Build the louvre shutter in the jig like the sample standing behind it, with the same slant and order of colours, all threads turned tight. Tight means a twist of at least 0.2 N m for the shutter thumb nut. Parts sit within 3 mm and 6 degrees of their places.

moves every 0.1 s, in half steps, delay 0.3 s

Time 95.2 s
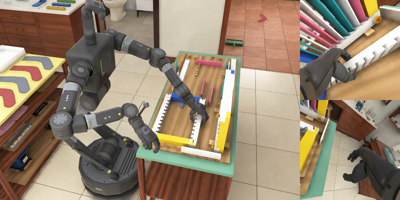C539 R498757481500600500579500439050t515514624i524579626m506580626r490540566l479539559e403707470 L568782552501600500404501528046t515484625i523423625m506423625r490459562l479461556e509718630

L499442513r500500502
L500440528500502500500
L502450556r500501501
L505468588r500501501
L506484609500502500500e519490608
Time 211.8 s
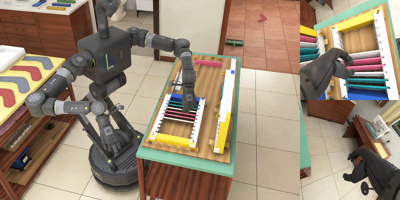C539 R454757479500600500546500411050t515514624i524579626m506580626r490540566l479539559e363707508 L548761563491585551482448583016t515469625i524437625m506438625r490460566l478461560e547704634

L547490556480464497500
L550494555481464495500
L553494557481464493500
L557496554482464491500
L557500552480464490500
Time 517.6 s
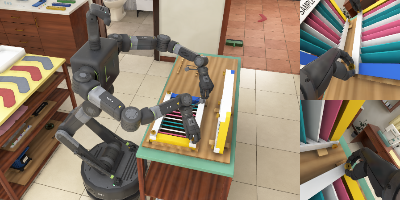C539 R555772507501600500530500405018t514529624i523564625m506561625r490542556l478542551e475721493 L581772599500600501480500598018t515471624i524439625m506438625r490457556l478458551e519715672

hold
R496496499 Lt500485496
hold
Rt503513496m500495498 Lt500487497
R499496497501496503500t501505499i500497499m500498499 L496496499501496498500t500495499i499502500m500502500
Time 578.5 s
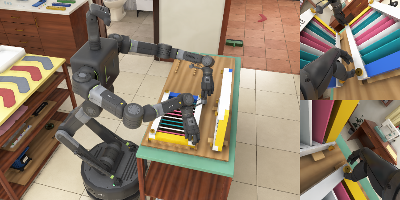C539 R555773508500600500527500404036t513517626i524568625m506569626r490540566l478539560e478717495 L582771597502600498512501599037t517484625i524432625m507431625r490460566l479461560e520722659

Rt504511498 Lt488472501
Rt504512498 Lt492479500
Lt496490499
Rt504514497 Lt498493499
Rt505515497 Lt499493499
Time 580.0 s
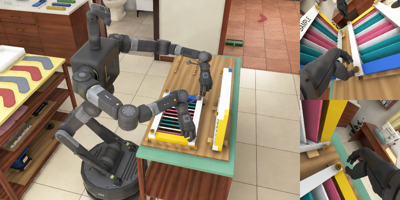C539 R546765506500600500535500406016t519538621i524568625m506569626r490540566l478539560e473713487 L578765602500600501498499600024t515471624i524432625m507431625r490460566l479461560e519720668

R387486481499468502500 L460492532500460500500
R387486483501468503500 L460492532499460502500
R387486483502470501500 L458492531499460502500
R389484483500470500500 L458492531499460502500
R395486484500472500500 L458492531500462500500
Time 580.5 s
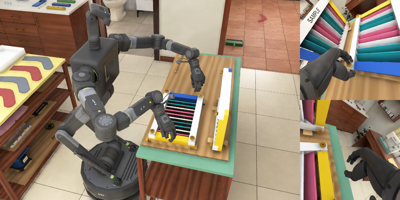C539 R519761502501600499558499419028t515525624i524568625m506569626r490540566l478539560e450710468 L568764610501600501465500594028t515474624i524432625m507431625r490460566l479461560e510720688

R406488484499474502500 L460492532500462500500
R428490488501480503500 L460492532500460500500
R452492492502486501500 L459492534499460502500
R477496498 L462492533499460502500
R492498499500498500500 L462494533499460502500e472482530
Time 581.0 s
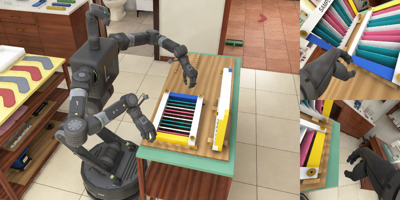C539 R493758498500600499576499435029t515525624i524568625m506569626r490540566l478539560e420706458 L558762618500600500436500577028t515474624i524432625m507431625r490460566l479461560e501717701

L463494531500460500500
L462492533500460500500
L460492532500462500500
L460492532499462502500
L461494530499460502500
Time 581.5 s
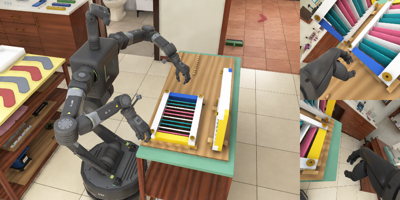C539 R489757497501600500579500438029t515525624i524568625m506569626r490540566l478539560e411704458 L549760626501600500414501551028t515474624i524432625m507431625r490460566l479461560e493714709

L462494533501460503500
L463494531502460501500
L463492531500462500500
L463494529500464500500
L466494528500468500500
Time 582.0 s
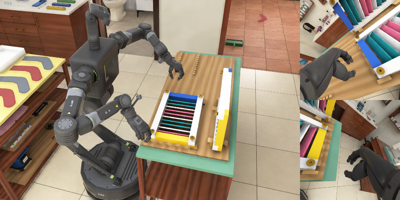C539 R489757497500600500579500438029t515525624i524568625m506569626r490540566l478539560e411704458 L539759634500600500402500519028t515474624i524432625m507431625r490460566l479461560e488712714

L475496521502474501500
L484496513501482503500
L493498506
hold
L500500500500500500500
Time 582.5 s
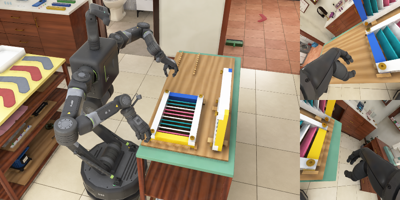C539 R488757497501600500579500438029t515525624i524568625m506569626r490540566l478539560e411704458 L531757641501600500400501492028t515474624i524432625m507431625r490460566l479461560e485711716

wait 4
R503500497
R503502497 L503500499
hold
hold
hold
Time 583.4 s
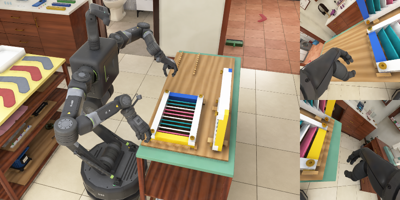C539 R489757497500600500579500438029t515525624i524568625m506569626r490540566l478539560e411704458 L530757641500600500401500490028t515474624i524432625m507431625r490460566l479461560e485711716

hold
hold
hold
hold
hold
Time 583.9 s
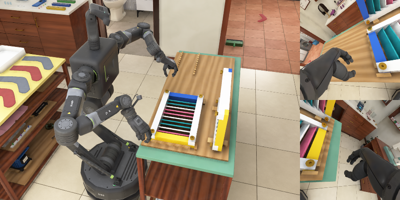C539 R489757497500600500579500438029t515525624i524568625m506569626r490540566l478539560e411704458 L530758641500600500401500490028t515474624i524432625m507431625r490460566l479461560e485711716

hold
hold
hold
hold
hold
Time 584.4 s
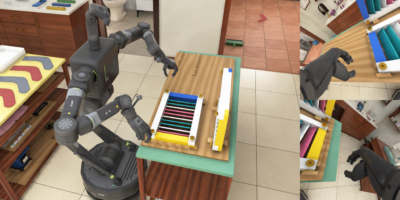C539 R489757497500600500579500438029t515525624i524568625m506569626r490540566l478539560e411704458 L530758641500600500401500490028t515474624i524432625m507431625r490460566l479461560e485711716

done
